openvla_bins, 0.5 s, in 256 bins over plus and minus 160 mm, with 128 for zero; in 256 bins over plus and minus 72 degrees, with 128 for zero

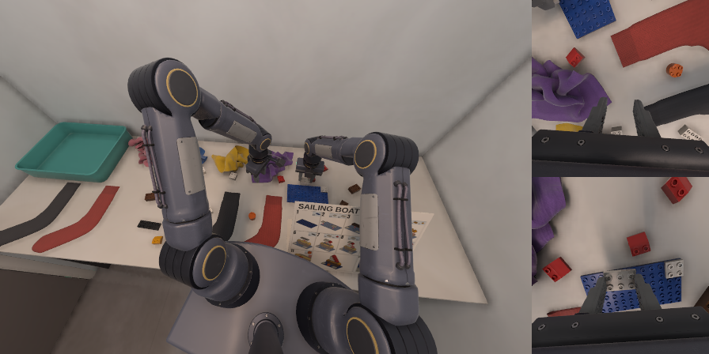R 185 9 880, 1 55 84, 98 16 -11, 41. L -25 -5 798, 0 54 84, -54 71 -46, 38. Base. Head 20 57. Camera 808, 0 -54 -84

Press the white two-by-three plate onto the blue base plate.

100 145 139 127 123 121 71 128 128 128 128 128 128 87 128 128 128 128 128
